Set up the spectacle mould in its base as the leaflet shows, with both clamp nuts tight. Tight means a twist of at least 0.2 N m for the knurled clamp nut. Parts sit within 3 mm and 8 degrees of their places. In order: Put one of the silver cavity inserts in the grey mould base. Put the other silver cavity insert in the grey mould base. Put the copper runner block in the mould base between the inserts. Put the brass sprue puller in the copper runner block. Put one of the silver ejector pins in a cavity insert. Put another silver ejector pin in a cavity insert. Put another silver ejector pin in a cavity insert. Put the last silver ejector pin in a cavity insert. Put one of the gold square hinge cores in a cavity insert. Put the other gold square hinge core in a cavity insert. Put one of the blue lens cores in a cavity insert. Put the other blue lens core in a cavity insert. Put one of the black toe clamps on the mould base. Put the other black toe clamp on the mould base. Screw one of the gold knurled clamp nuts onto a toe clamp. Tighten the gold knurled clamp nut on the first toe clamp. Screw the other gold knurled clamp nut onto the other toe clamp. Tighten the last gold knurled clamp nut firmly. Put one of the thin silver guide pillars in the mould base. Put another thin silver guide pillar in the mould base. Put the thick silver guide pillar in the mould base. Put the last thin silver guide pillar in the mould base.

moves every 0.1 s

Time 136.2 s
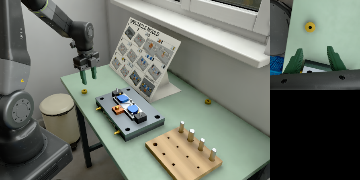C534 R451637473501600500560500580049e417507425

R486502505500456500500
R486502506500457501500
R486503506500458501500
R488509505500462500500
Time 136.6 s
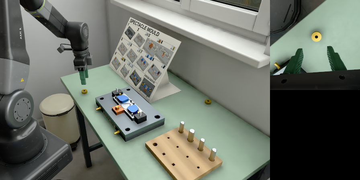C534 R444638476500600500493500600049e415507427

R490516503500469500500
R494519501500482500500
R498518500501494500500
R500511500
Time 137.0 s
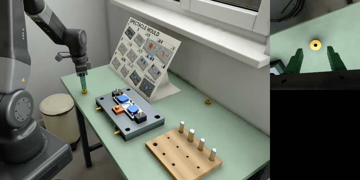C534 R442646477500600500471500596049e415510433

hold
hold
R500499499500500500500
R500500499
R499505499
